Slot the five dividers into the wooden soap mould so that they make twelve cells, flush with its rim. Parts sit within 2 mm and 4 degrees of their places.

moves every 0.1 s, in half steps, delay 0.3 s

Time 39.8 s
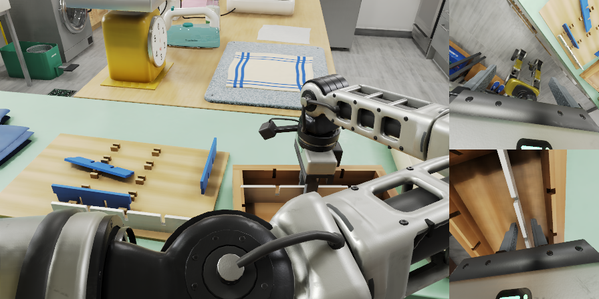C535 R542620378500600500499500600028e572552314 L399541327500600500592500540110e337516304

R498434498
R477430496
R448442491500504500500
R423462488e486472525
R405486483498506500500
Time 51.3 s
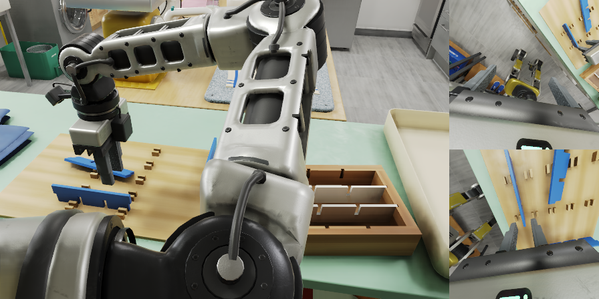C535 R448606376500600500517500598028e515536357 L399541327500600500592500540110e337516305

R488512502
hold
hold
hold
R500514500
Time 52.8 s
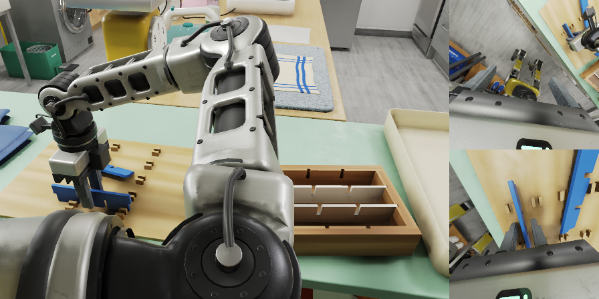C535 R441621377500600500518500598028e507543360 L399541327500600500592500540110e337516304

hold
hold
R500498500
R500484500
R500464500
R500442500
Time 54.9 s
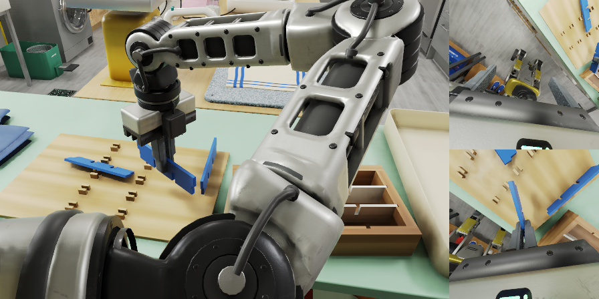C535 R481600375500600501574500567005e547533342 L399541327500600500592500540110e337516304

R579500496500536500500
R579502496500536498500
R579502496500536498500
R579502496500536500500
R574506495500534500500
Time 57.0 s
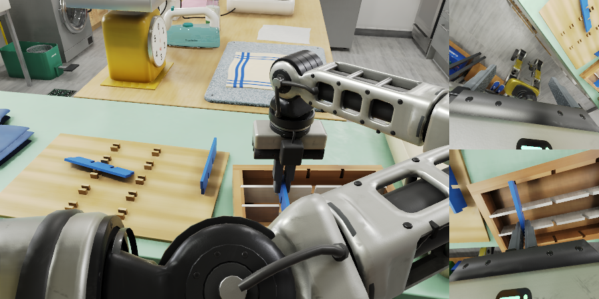C535 R528610372500600500600500501005e571549314 L399541327500600500592500540110e337516305

R500522500
R500522500
R500522500
R500518500
R500514500e500512502
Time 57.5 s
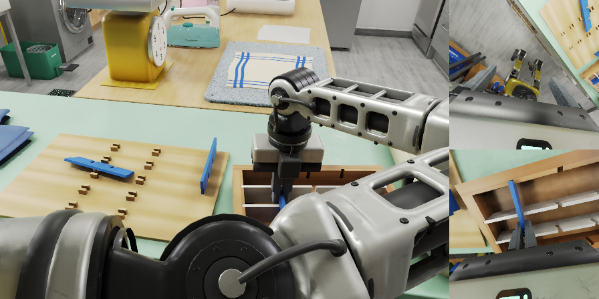C535 R528617372500600500600500501005e571550315 L399541327500600500592500540110e337516305

hold
hold
hold
R500506500500500500523
hold
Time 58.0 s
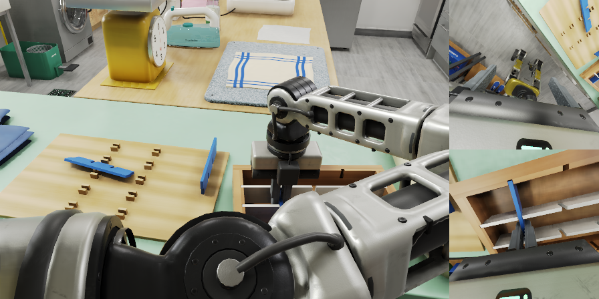C535 R528619372500600500600500501005e571551315 L399541327500600500592500540110e337516305

hold
hold
R500490500
R500476500
R498458500
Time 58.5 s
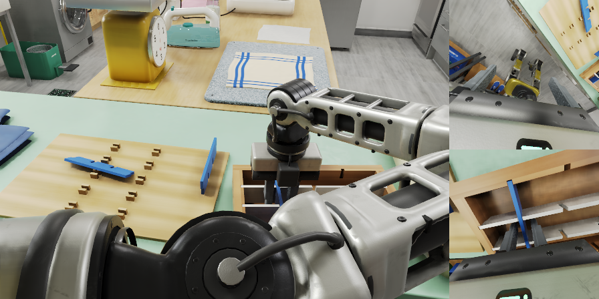C535 R528620372500600500600500501028e571551315 L399541327500600500592500540110e337516305

R496440503
R484434515500504500500
R466442535500506500500
R446464552498508500500
R432490563498510500500
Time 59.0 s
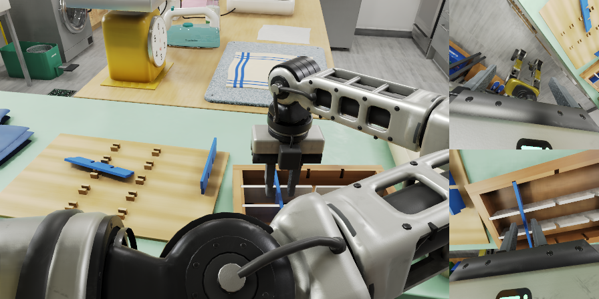C535 R527607373500600501600500500028e571549316 L399541327500600500592500540110e337516305

R427504568500512500500e439470580
R427508568502512500500e433476577
R431510565502510500500e433486569
R437516558500508500500
R448518550500508502500
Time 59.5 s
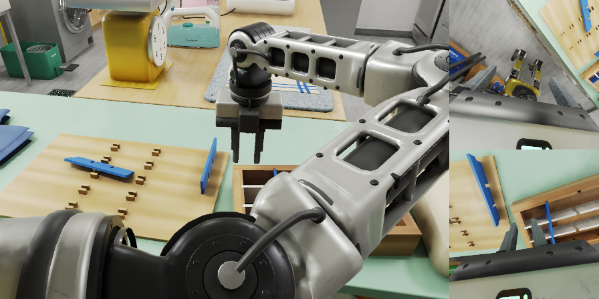C535 R509604390500600500600500490028e556541336 L399541327500600500592500540110e337516305

R460522540
R472520527502502500500
R484516515
R491510508
R498506502
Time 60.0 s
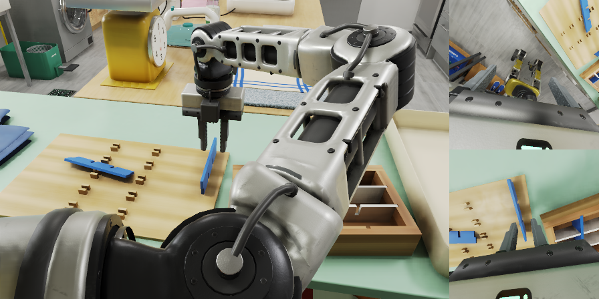C535 R496609402500600500599500485028e542542348 L399541328500600500592500540110e337516304

hold
hold
R500500500
R500508500
R498522500
R498534500
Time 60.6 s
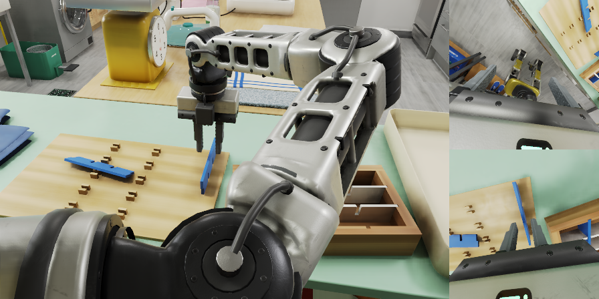C535 R495610403500600500599500485028e541542349 L399541327500600500592500540110e337516304

R500542500
R500538500
R500528500
R500516500
hold
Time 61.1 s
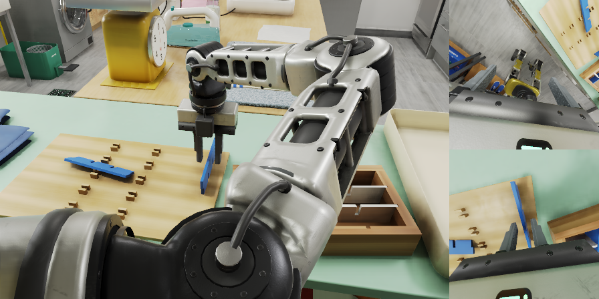C535 R495619403500600500599500485028e541546350 L399541327500600500592500540110e337516304

hold
R500500500500500500472
hold
hold
hold
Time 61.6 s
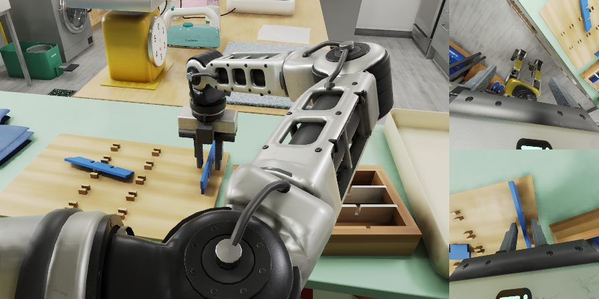C535 R495621403500600500599500485019e540547350 L399541327500600500592500540110e337516304

R500498500
R500484500
R500464500
R500440500
R502424498
R520422486500498500500e520464478
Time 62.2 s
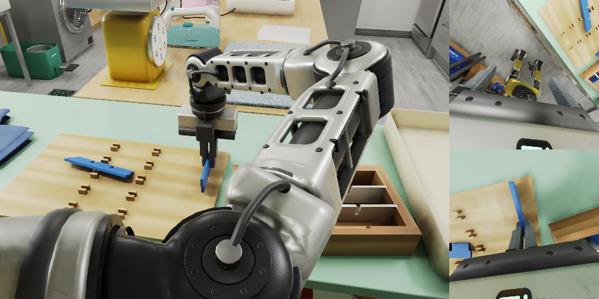C535 R495617403500600500599500485005e541546350 L399541328500600500592500540110e337516305

R544434474500496500500e538468465
R572462459498494500500
R586488446498492500500
R593500443500492500500
R593502443500490498500
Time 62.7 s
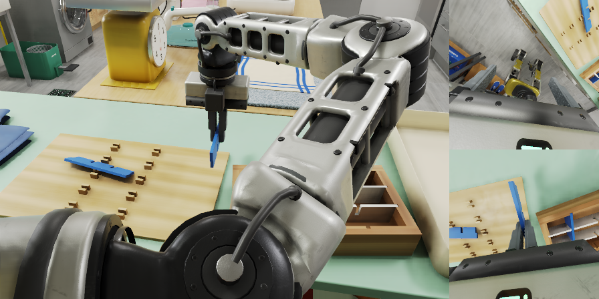C535 R504600397500600500599500487005e549539342 L399541327500600500592500540110e337516305

R593502443498490498500
R593504443498492498500
R588506448500492500500
R579512451500492500500
R562520462
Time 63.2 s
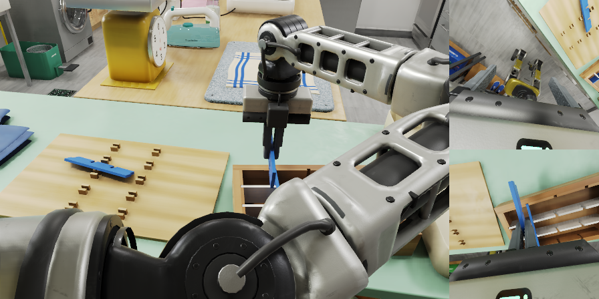C535 R529600382500600500600500496005e568546320 L399541328501600500592500540110e337516304

R546524471498496498500
R527524483
R513520492
hold
R500502500
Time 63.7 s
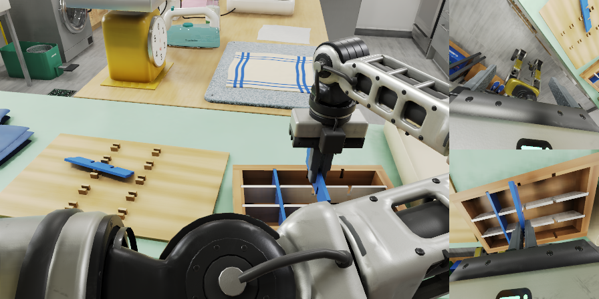C535 R545605372500600500600500501005e574553307 L399541327500600500592500540110e337516304

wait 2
R500504502
R500508502
R500516500
R500522500
R500524500
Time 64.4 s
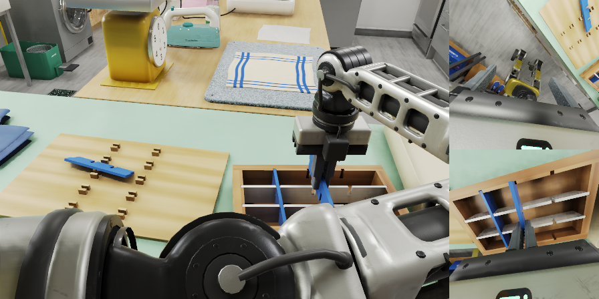C535 R545607372500600499600500501005e574554306 L399541327500600500592500540110e337516304

R500524500
R500524500
R500522498
R500522500
R500522500
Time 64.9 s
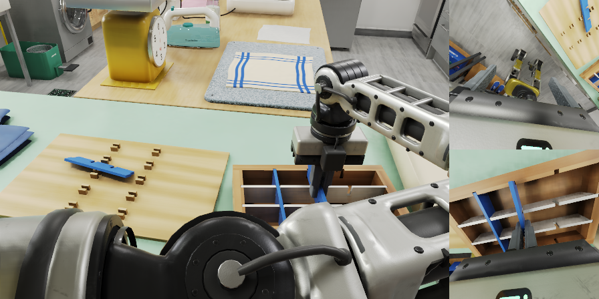C535 R545613372500600499600500501005e574554306 L399541327500600500592500540110e337516305

R500518500
R500512500
R500508500
R500506498500500500500
hold
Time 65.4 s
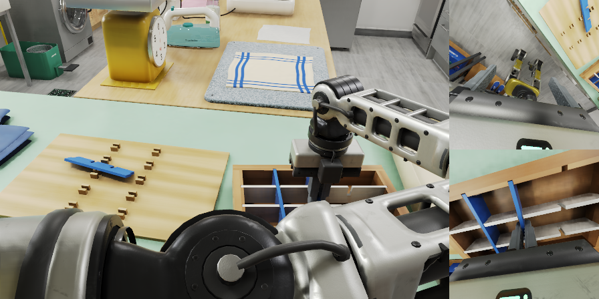C535 R545619372500600500600500501005e574555307 L399541327500600500592500540110e337516305

hold
R500506500500500500523
hold
hold
hold
R500496498
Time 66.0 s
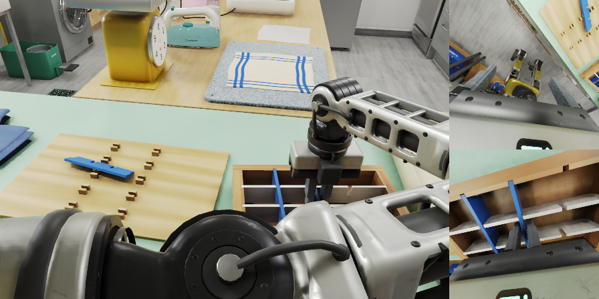C535 R545620372501600500600499501028e574555307 L399541327500600500592500540110e337516304

R500484500
R500466500
R498444500
R490430502500498500500
R467434506504490499500
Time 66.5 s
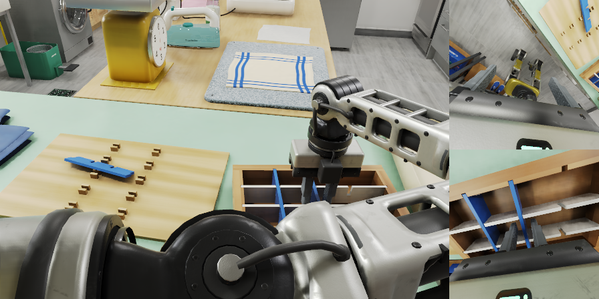C535 R545616372501600500600499501028e574555306 L399541328500600500592500540110e337516304

R441448511509480496500e490478524
R423472512513474494500e487470531
R411494512515470491500e483474542
R407504513515470491500e477476551
R405506513513470492500e471470556
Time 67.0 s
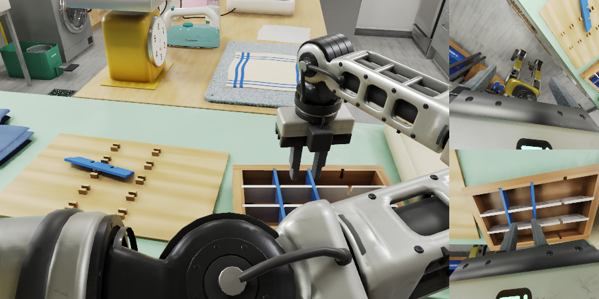C535 R533601374503600507599496514028e573550311 L399541327500600500592500540110e337516305

R407504513512468490500
R407504513512468490494
R407504513512470490500
R407504513514470487500
R405502513514470485500e425468570
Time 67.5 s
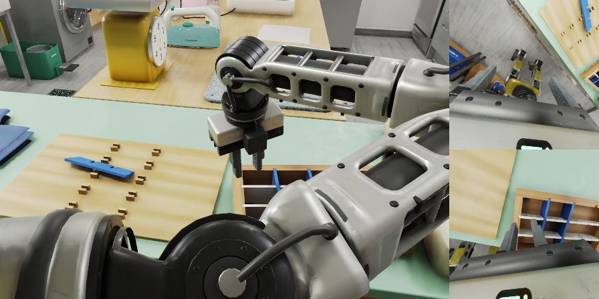C535 R508602377509597521590483541026e563542327 L399541327500600500592500540110e337516305

R405502513512470486500e416468566
R407502513512472486500
R407504513511472484500
R407504513511470482500
R407504513511472482500
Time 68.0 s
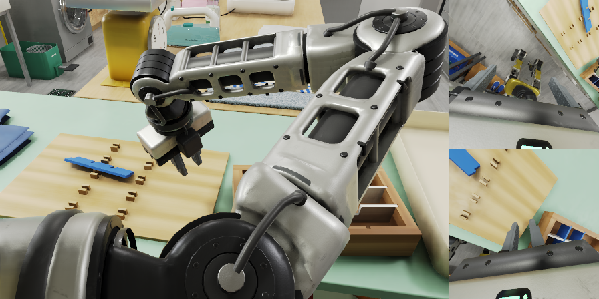C535 R482603381514592535572466560022e542535345 L399541327500600500592500540110e337516305

R407502513511472482500e394488531
R407502513511472480500
R411506514511474480500
R422514516511478482500
R445528524511484484500
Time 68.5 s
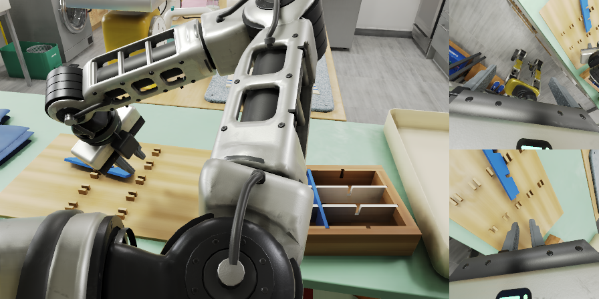C535 R457604385520585549546448572022e513532356 L399541327500600500592500540110e337516305

R471540530510488488500
R491544528509494494500
R504540524508498497500
R505528517506500499500
R504518511504500499500
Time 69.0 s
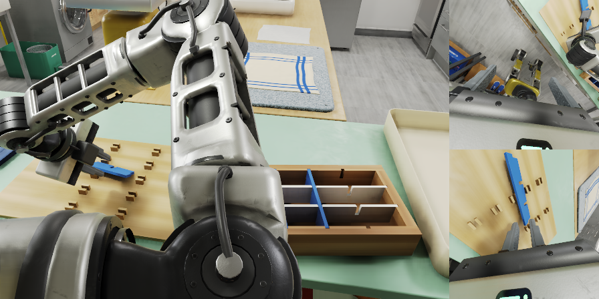C535 R444612391523577559528436572022e495537358 L399541327500600500592500540110e337516305

R503508506
hold
R500500500
hold
R502502502
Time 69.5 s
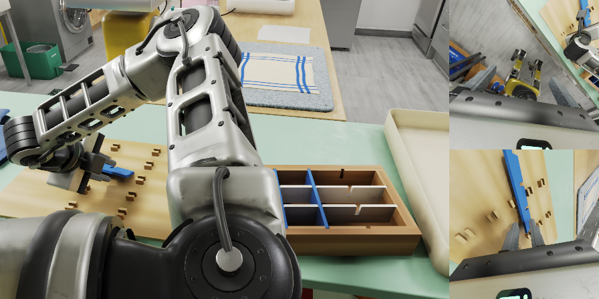C535 R445617394524575562527434570022e494540359 L399541327500600500592500540110e337516305

R506510509
R509518517
R509518519
R507512515
R504508509
R503508506
hold
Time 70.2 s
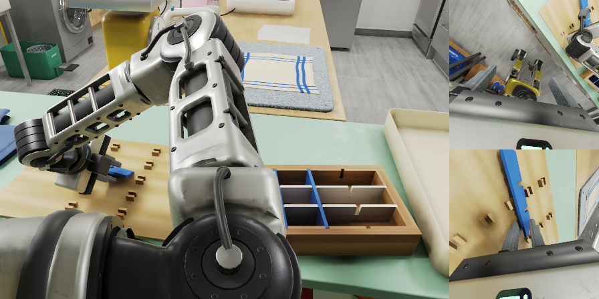C535 R447620397524575562527434570022e495543360 L399541327500600500592500540110e337516305

R500500502
R501498504
R503496506
R503494504
R500494502
